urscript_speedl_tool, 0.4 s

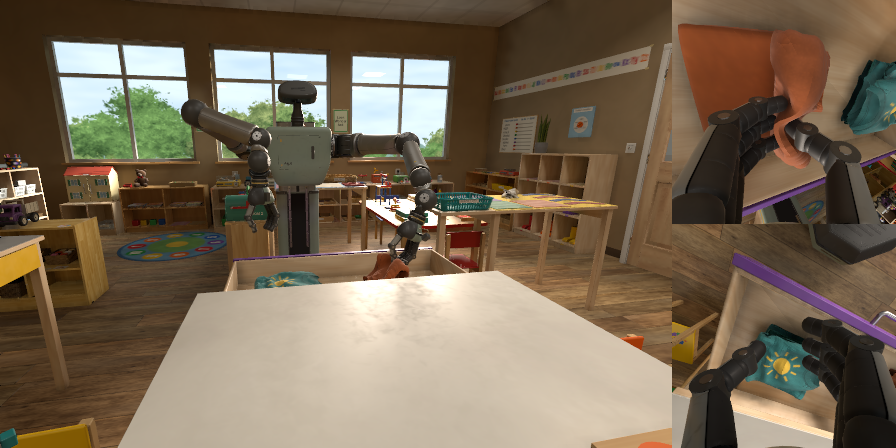R -269 283 1148, -2 100 0, 75 1 66, 37, tips 0 -28 145, 23 27 147, 0 27 147, -23 27 147. L 212 388 1091, -42 89 -14, -84 -45 -30, 5, tips 0 9 143, 23 -6 145, 0 -14 147, -23 -7 144. Base. Camera 1167, 0 23 97, 100 0 0

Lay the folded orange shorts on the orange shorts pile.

speedl(in_tool([0.000, 0.000, 0.000, 0.00, 0.00, 0.00]), a=5) # right
rq_move(179) # right
set_thumb([0.000, 0.000, 0.000]) # right
set_index([0.000, 0.000, 0.000]) # right
set_middle([0.000, 0.000, 0.000]) # right
set_ring([0.000, 0.000, 0.000]) # right
speedl(in_tool([0.000, -0.122, 0.047, 0.25, -0.01, 0.00]), a=5) # left
rq_move(255) # left
set_thumb([0.000, 0.000, 0.000]) # left
set_index([0.000, 0.000, 0.000]) # left
set_middle([0.000, 0.000, 0.000]) # left
set_ring([0.000, 0.000, 0.000]) # left
set_base([0.000, 0.000, 0.000])
